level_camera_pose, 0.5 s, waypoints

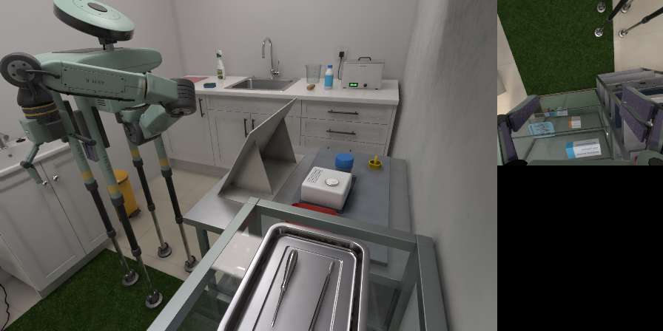R -483 304 585, 0 100 0, 57 0 82, 120. Base. Camera 544, -3 48 88, 100 6 0
R379576396500600500557500582120 B500500500

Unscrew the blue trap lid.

R383578391
